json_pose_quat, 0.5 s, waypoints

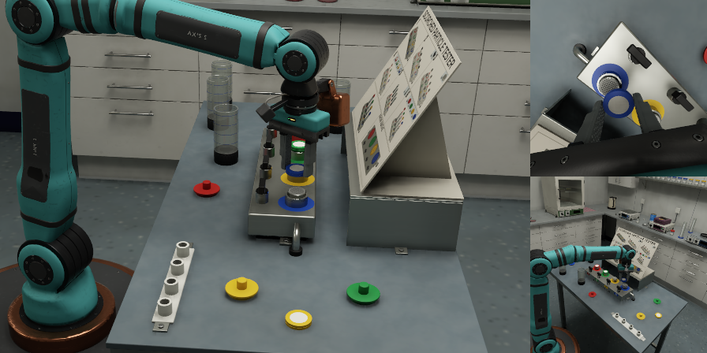R 630 162 131, -1 1 -100, -100 5 1, 43. Base. Camera 1331 -956 753, -51 74 -44, 81 58 2
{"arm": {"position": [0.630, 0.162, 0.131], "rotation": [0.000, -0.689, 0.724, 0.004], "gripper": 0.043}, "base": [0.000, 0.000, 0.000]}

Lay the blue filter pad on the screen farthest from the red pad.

{"arm": {"position": [0.642, 0.145, 0.113], "rotation": [-0.002, -0.685, 0.728, 0.000], "gripper": 0.033}}
